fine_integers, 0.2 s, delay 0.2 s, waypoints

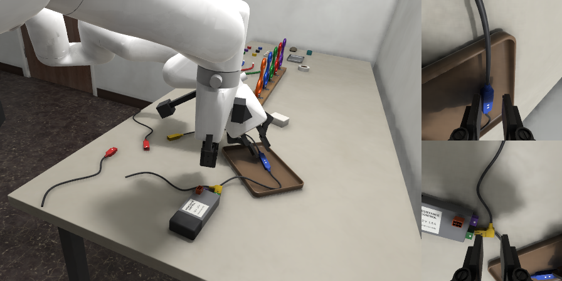R 689 -49 93, 0 0 -100, 38 93 0, 20. L 843 40 46, 49 -37 -79, 84 -5 55, 23. Camera 527 -534 417, 27 82 -50, 96 -26 10
68927,-4867,9252,-6070,-30814,7,1956,84281,3964,4558,18980,16082,1906,2336

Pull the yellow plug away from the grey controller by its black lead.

68986,-4914,9253,-6151,-30826,-13,1955,80941,6948,7558,19953,16671,996,2336
